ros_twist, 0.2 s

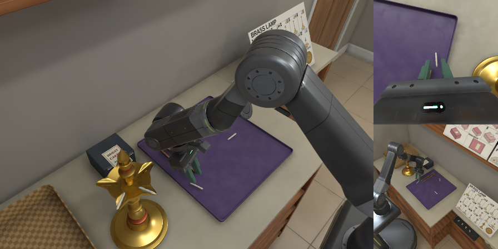R 565 61 62, -36 -7 -93, -18 98 0, 27. Base. Camera 265 489 835, 43 -54 -72, -78 -63 1

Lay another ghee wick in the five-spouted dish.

twist: {linear: {x: 0.000, y: -0.002, z: -0.005}, angular: {x: 0.00, y: 0.00, z: 0.00}}
gripper: {position: 0.024}
cmd_vel: {linear: {x: 0.000, y: 0.000}, angular: {z: 0.00}}
